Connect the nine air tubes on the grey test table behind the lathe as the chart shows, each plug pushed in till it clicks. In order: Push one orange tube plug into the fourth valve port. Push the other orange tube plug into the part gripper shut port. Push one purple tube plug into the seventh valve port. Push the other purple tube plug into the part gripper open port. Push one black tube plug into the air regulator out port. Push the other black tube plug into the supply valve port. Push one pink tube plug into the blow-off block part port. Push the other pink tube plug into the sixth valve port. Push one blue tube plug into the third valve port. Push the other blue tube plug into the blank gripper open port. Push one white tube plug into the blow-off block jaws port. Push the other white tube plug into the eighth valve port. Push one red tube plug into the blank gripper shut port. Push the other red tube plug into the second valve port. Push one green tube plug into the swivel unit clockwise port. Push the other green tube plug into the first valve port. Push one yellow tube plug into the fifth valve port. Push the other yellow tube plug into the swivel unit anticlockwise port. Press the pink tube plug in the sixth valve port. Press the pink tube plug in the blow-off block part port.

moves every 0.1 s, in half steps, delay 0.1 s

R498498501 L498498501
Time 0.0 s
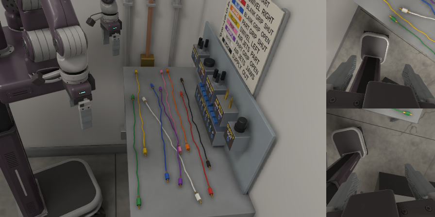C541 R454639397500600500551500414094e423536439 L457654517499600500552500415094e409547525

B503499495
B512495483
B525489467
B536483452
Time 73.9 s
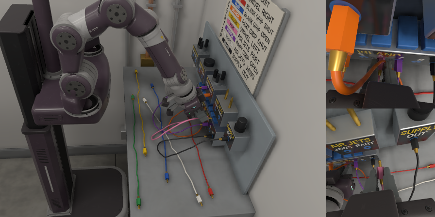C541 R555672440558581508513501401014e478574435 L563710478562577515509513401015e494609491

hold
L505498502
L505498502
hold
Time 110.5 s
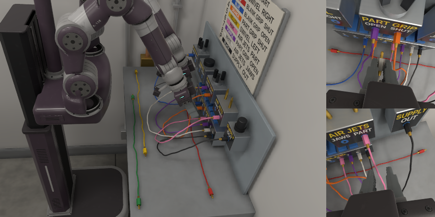C541 R547670440554583490496490401024e474568440 L546676485546588506513500401015e473578508

R515500392501524511500 L541506408
R515500397500524509500 L542506414
R513500405499522507500 L534506420499500498500
R507498428500516504500 L529506439
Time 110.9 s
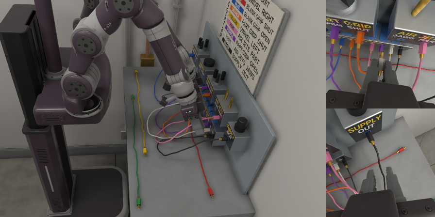C541 R550671419546587483481491402024e482565433 L553678466546588506512500401015e479586497

R503496455499510503500 L528508463
R502494478499506503500 L525508487
L521504500
hold
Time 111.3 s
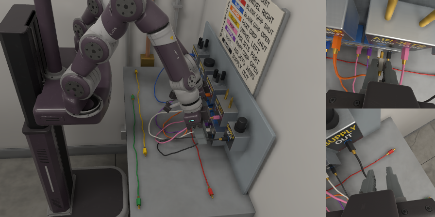C541 R551671410542589481475491404024e485566429 L559680459547588506513500401015e484593491

L502498504
hold
hold
hold
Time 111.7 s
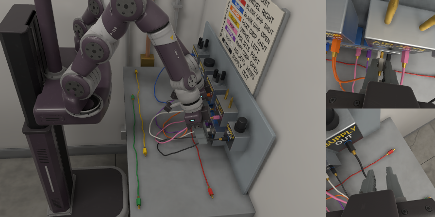C541 R551671410542589480475491404024e485566428 L560680459547588506512500401015e485594491

L500500504
L502500508
L502500508
L503498505
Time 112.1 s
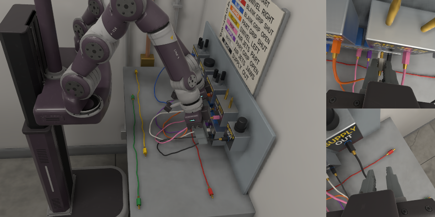C541 R551671410542589480475491404024e485566428 L561681460547588506512500401015e485594491

L505498504
L509498504
L509498504
L509496504
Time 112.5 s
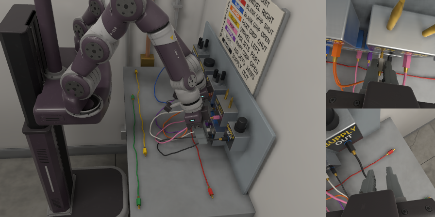C541 R551671410542589480475491404024e485566428 L562681460547588506512500401015e486595492

L511498503
L512498505
L514498504
L514498504
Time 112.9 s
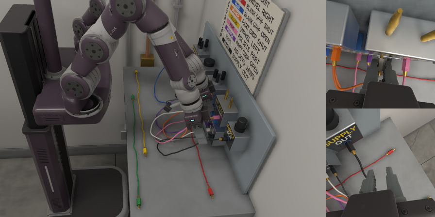C541 R551671410542589480475491404024e485566428 L564680461547588506512500401015e487596492

L516498505501500497500
L521498505
R501500502 L523498506
L523498506
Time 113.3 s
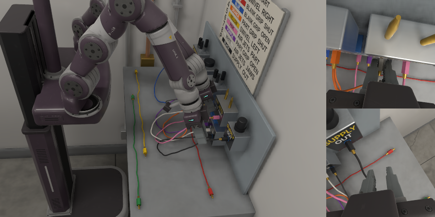C541 R551670410542589480475491404024e485566428 L566680461546588506512500401015e488597492

L526498506
L504500503500500500500
L504498503500500496500
L504500503500500496500
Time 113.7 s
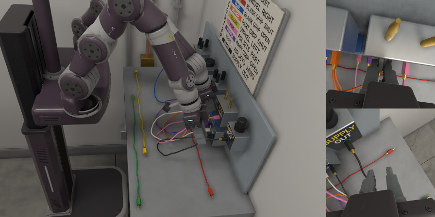C541 R551671410542589480475491404024e485566428 L566680461545589506512501401015e489598492

hold
hold
hold
R504502498501504502504 L501496502501500497510
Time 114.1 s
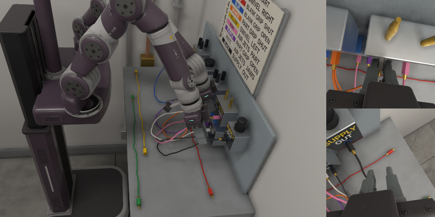C541 R551671410542589480475491404024e485566428 L566680461546589506512500401015e488597492

R509506491503510505500 L496494502501500497506
R514512484506518508500 L487492500499500498500
R517518477510524510500 L478484501499500498507
R520522473512530510500 L477468503498498501500
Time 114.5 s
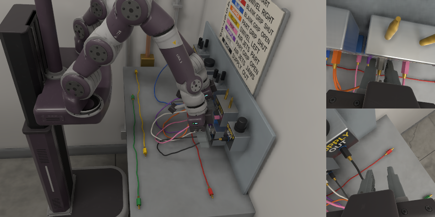C541 R554673407536591480467493406028e488567427 L565680461547588506512500401021e487596492

R523524472511532508500 L481454510500494504500
R527526470509536504500 L478454530498484510500
R527526470508536502500 L472464554498476513500
R525528471506536499500 L471482577496470514500
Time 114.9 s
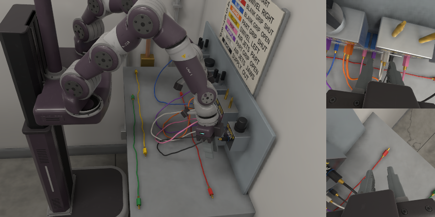C541 R559679401526595480445498416028e496574424 L560671464543590508519500402030e484590494

R523530472503536494500 L471498595496464514500
R517542477499536489500 L472508604496460514500
R510556485496536488500 L473510605497460511500
R501572493493536488500 L473512605497460506500
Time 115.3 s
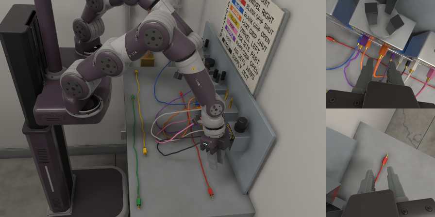C541 R564687395524594476426502433028e503581421 L555671483532594515543499410030e483584502

R497582499492534484500 L473514605497460504500
R493582504492528486500 L473524603499460503500
R494572506495522487500 L477536596501458502500
R495552503495514491500 L477552589503458501500
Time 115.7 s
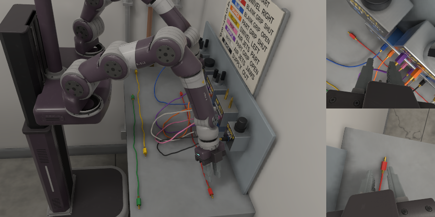C541 R564704394525590466413506452028e512592421 L550676504525595521567499425030e482581510

R496534505497506495500 L479562584505460497500
R496514505 L480566581507460496500
L481566578509460495500
L480570569511462494500
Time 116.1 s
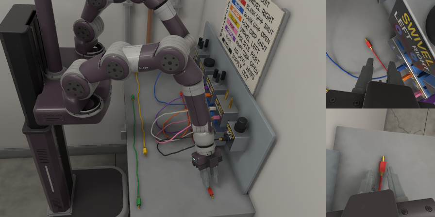C541 R564710394527589463411508455028e515599422 L547688521518593531585500448030e486586515

L484574559512466493500
L486580542512472493500
L492578523511478494500
L494562510507486496500
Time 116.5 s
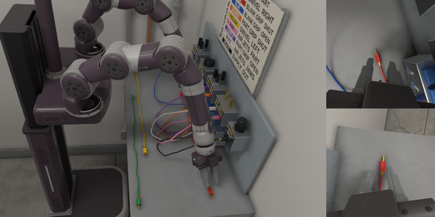C541 R564710394527589463411509455028e515599422 L544704531513590542595500468030e492597516

L497540504505492497500
L498518501
hold
hold
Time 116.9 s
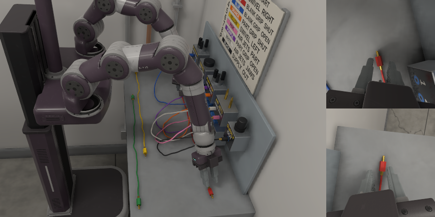C541 R564710394527589463411509455028e515599422 L544711532512588545596500474030e495605515

hold
hold
R501506497500498500500 L498508505
R504514491500496500500 L499518507498502501500
R505524488500494500500 L502528508
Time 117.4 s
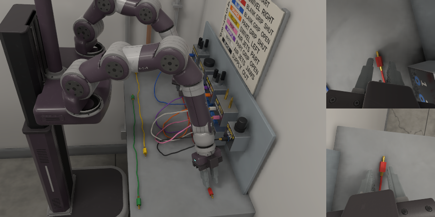C541 R564711394527589463411508454028e515599422 L544713532512588545596500473030e496606515

R507528487499492498500 L505532509496502500500
R502528492 L499532507
R501522497 L498524505
R498514501 L496516502
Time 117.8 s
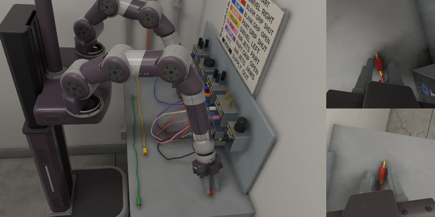C541 R566717391529589464413508451028e517604419 L545719533512589543596500472030e498610516

R496508502 L498508501
hold
hold
hold
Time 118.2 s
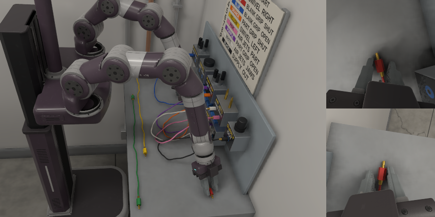C541 R566718391529588464413509451028e518607419 L545721533512589543596500472030e498612516

R498500501501500502472 L498500501500500500470
hold
hold
hold
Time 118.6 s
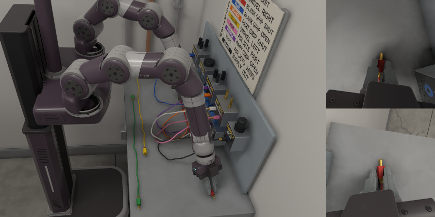C541 R566718391529589464413508451015e518606419 L544720533512589543596500472013e498612516

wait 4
R488490499 L492490502
R475478500502498499500 L484474500
R455462497502498499500 L470454498498502501500
R434450492501498502500 L455444497498502501500
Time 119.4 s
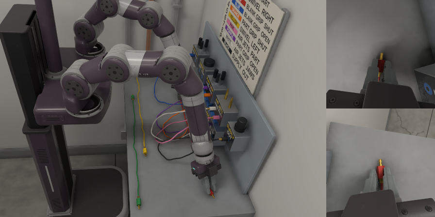C541 R564717392529589465414509450014e516604419 L544718533513589543596500472013e497610516

R416452488502498504500 L444448493496504502500
R406462489503496505500 L439458492496504502500
R394474489503494505500 L434472490496506502500
R387482488503492505500 L429482490495506503500
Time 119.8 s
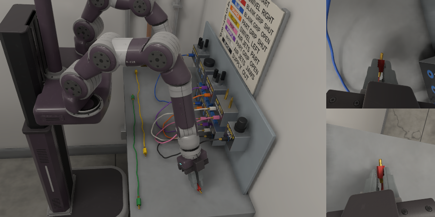C541 R549708390529590467415509448014e506593416 L533708531514590540595499469013e489598516

R384486487503492505500 L425488490496506505500
R384488487503492505500 L425488490496508505500
R385488489503492505500 L426488490495508503500
R390484493503492505500 L430484492495508503500
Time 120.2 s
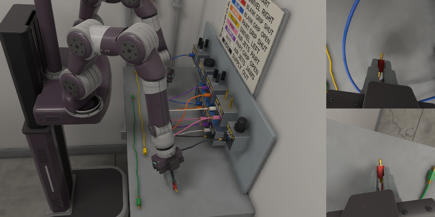C541 R526705387529591471418508443014e489588414 L519705529514592537594500465013e479591516

R408472511503488505500 L444474496495512503500
R431460532504484507500e413472542 L461462503494514506500
R460446557505480509500 L481448510494518506500
R485436578506476508500 L496436518492522506500
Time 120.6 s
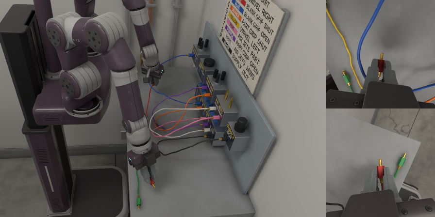C541 R508700389528593475423506436014e469583419 L508700528516593532590499457013e470584518

R498436590506472511500 L508434519492526506500
R505442595505470509500 L512440518494526506500
R514458599506470506500 L520454521496524505500
R522472604505472504500 L527468522497524504500
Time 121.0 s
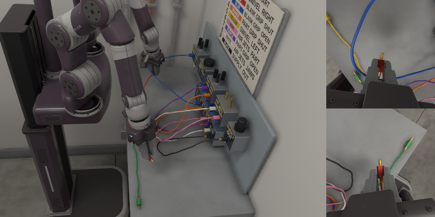C541 R506687406526595483436503423014e469568425 L509687531517596523582499442013e464572523

R529482609503472505500e528480544 L533480523499524503500e505492509
R534488611502470504500 L537486523498524501500
R535492613504470503500e511496528 L537488523498524501500e526490515
R533492612503472501500 L535488522500526500500
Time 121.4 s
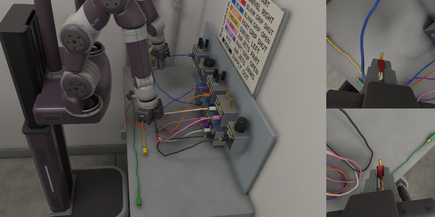C541 R512684428524596488452501412014e475563435 L515682535519597518570500429013e466569527

R536492619502470499500 L536486521502526499500
R534492618501470497500 L536486521501524497500
R534494614503470496500 L535488522501524497500
R533492612503472496500 L535488522503524496500
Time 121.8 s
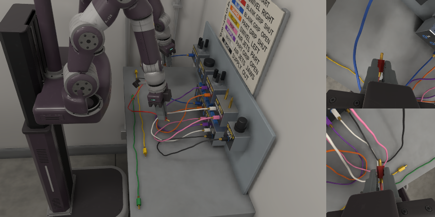C541 R519683451526596493470501405014e478564446 L523680540522597514556500417013e470568530

R533492612500472496500 L535486522504524495500
R533492612500472496500 L534486521503524494500
R533492612501470493500 L534486521503524494500
R531492613502470492500 L535486520502524492500
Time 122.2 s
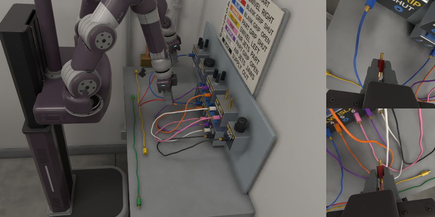C541 R526681474529596498490501401014e481566457 L531678544527596512541500409013e473568533

R531492613502472490500 L535486520503524489500
R532494610502472490500 L533486519503524489500
R533504600503474489500 L532488517503524489500
R538516588503476489500 L530494513503522489500
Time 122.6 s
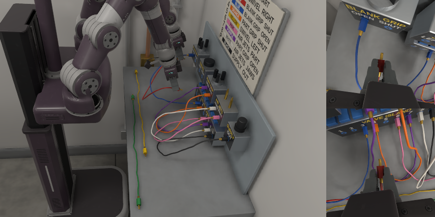C541 R532680497534594503510500400014e482571467 L539676548535593508525499403013e474568536

R544542565504480491500 L525502509503516489500
R549564542502486492500 L518508504502512492500
R553580522503492494500 L513512500501508493500
R550582514503494494500 L511514499502506495500
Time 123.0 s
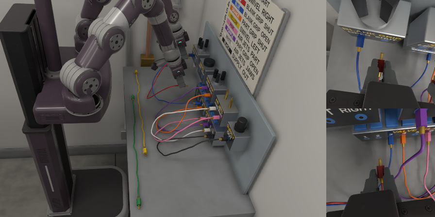C541 R541689511538592509523500403014e489581476 L544676551542591505513500401013e476571538

R544572510 L508514498
R539556509501496497500 L505512497501502497500
R528538505501498497500 L502508499
R515524503 L500502500
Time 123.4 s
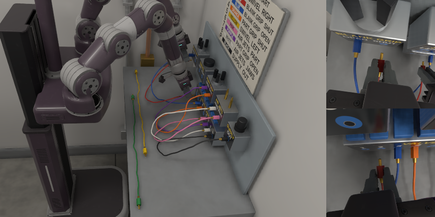C541 R551704514540591511526500403014e498596481 L547680551544590504510500400013e478574539

L499498498
R502500499
hold
hold
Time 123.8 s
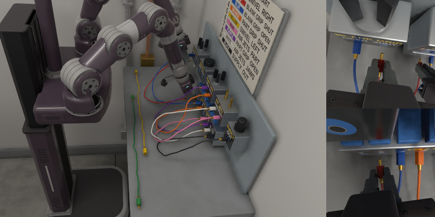C541 R553708515541590512526500404014e500599482 L547680551545589504510500400013e478575539

hold
hold
R497498495 L498498496
hold
hold
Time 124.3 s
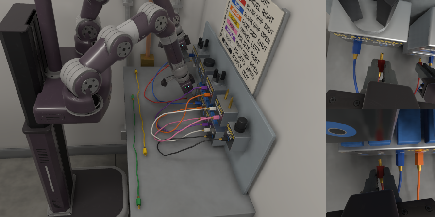C541 R554708514541590512526500404014e500599481 L547680551545589504510500400013e478575539

hold
R498500496500502500500 L496498497
R499498494500504500500
R502496495500506500500
R502496495501506502500
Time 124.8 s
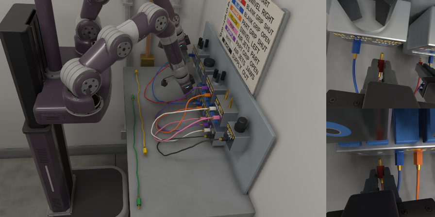C541 R554708514541590511525500403014e500599481 L547680551545589504510500400013e478574539

R503498496
R508500498500502500500 L499498498
R511498499
R509498500
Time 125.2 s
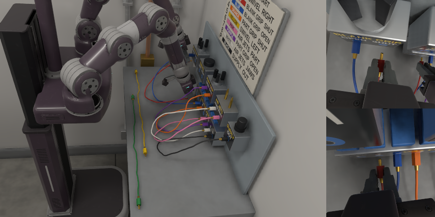C541 R555708513541591510522501402014e501599481 L547680551545589504510500400013e478574539

R509496500 L499496498
R511498499 L504494498
R512498501 L508494498
R513496500 L510496497499500498500
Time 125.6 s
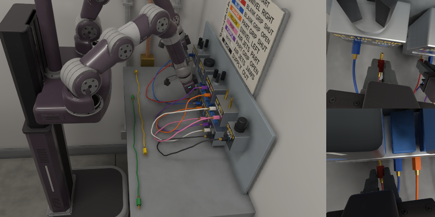C541 R557708514540591510522501402014e502600481 L548680551545589504510500400013e479574539

R516496500 L510498497
R516496500 L511496499
R521496500 L509498500
R523496501 L511498499
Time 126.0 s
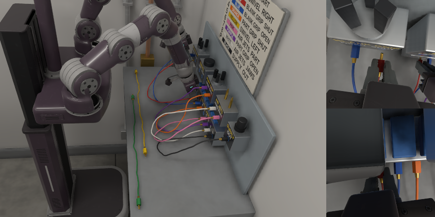C541 R558708514539591510522501402014e502601481 L550679551545589504510499400013e480575539

R529494503 L513498500
R531494504502500495500 L513498500
R504500498500500500500 L504500498
R504498498502500495500
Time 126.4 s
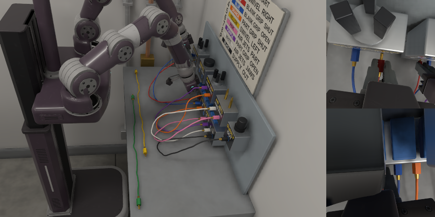C541 R558708514538592509522501403014e503602481 L551679551545589504510499400013e481575539

R504498498500500496500
hold
hold
hold
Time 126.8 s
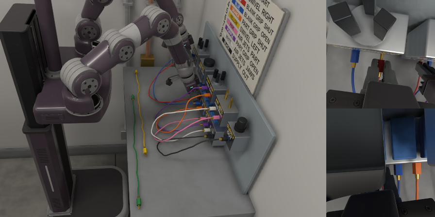C541 R558708514539592509522500402014e503602481 L552680551545589504510499400013e481575539

R504494498503500496500
R509492500503504496500 L503498496
R512492501501506497500 L505498497
R516492500 L511496499502500499500
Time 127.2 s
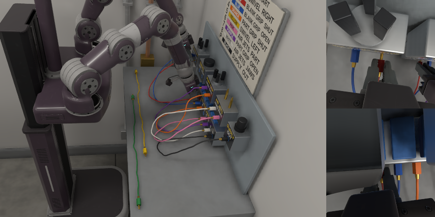C541 R558708514539591510521501402014e503601481 L551680551545589504510499400013e481575539

R522492502501502497500 L512496498
R524492503
R529492503
R530494502
